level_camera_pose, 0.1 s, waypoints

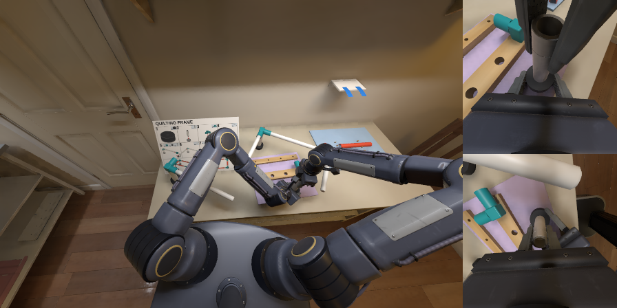R 322 671 320, 1 100 0, -15 0 -99, 26. L 318 747 318, 64 64 42, 56 0 -83, 54. Base. Camera 775, 0 81 59, 100 0 0
R581668330501600500485500401026 L579687329564564542556500417054 B500500500

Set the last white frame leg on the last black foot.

R580668330500600500461500408038 L580687329563565543556500417044 B500501500
